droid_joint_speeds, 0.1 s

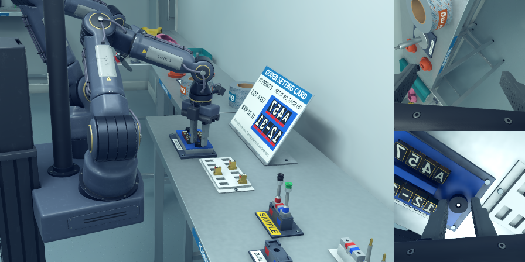R joints -83 70 -89 114 54 72 130, 369 -66 48, 0 0 -100, 43 -90 0, 30. L joints 39 -27 17 127 -34 29 101, 348 409 208, 58 41 -71, -74 -11 -66, 110. Torso joints 479. Base. Camera -261 -1289 602, 42 83 -36, 90 -44 4

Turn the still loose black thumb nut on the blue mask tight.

[-0.01, -0.39, 0.25, -0.02, -0.35, -0.27, 0.28, 0.73, 0.01, 0.01, 0.01, 0.02, -0.01, -0.02, 0.01, 0.00, 0.006, 0.000, 0.000, 0.00]
